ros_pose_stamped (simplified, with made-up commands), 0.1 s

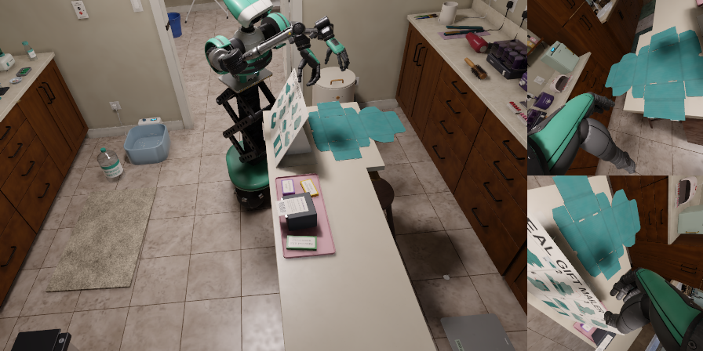R 619 -152 1180, 21 -67 -71, 53 69 -50, 29, tips 15 25 124, 21 69 125, 4 69 125, -12 70 122, -27 72 109. L 477 225 1061, 0 0 -100, -100 0 0, 96, tips 15 12 123, 21 -106 124, 4 -106 125, -12 -107 122, -28 -104 102. Base. Camera 1643 -1211 2007, -58 44 -68, 66 75 -8
right_pose: {position: {x: 0.6189, y: -0.1524, z: 1.1801}, orientation: {x: 0.222, y: 0.897, z: -0.326, w: 0.197}}
right_gripper: {position: 0.0291}
right_thumb: {thumb_x: 0.0150, thumb_y: 0.0248, thumb_z: 0.1243}
right_index: {index_x: 0.0210, index_y: 0.0688, index_z: 0.1254}
right_middle: {middle_x: 0.0040, middle_y: 0.0691, middle_z: 0.1252}
right_ring: {ring_x: -0.0124, ring_y: 0.0697, ring_z: 0.1217}
right_little: {little_x: -0.0273, little_y: 0.0717, little_z: 0.1093}
left_pose: {position: {x: 0.4766, y: 0.2253, z: 1.0609}, orientation: {x: 0.707, y: -0.707, z: 0.000, w: 0.000}}
left_gripper: {position: 0.0960}
left_thumb: {thumb_x: 0.0151, thumb_y: 0.0120, thumb_z: 0.1231}
left_index: {index_x: 0.0211, index_y: -0.1057, index_z: 0.1242}
left_middle: {middle_x: 0.0040, middle_y: -0.1062, middle_z: 0.1253}
left_ring: {ring_x: -0.0125, ring_y: -0.1069, ring_z: 0.1215}
left_little: {little_x: -0.0281, little_y: -0.1044, little_z: 0.1022}
base: {forward: 0.0000, left: 0.0000, turn_left: 0.000}

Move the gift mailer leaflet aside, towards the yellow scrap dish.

right_pose: {position: {x: 0.6160, y: -0.1561, z: 1.1697}, orientation: {x: 0.222, y: 0.898, z: -0.326, w: 0.198}}
right_gripper: {position: 0.0289}
right_thumb: {thumb_x: 0.0150, thumb_y: 0.0253, thumb_z: 0.1243}
right_index: {index_x: 0.0209, index_y: 0.0688, index_z: 0.1254}
right_middle: {middle_x: 0.0041, middle_y: 0.0694, middle_z: 0.1252}
right_little: {little_x: -0.0271, little_y: 0.0711, little_z: 0.1095}
left_pose: {position: {x: 0.4769, y: 0.2256, z: 1.0605}, orientation: {x: 0.707, y: -0.707, z: 0.000, w: 0.000}}
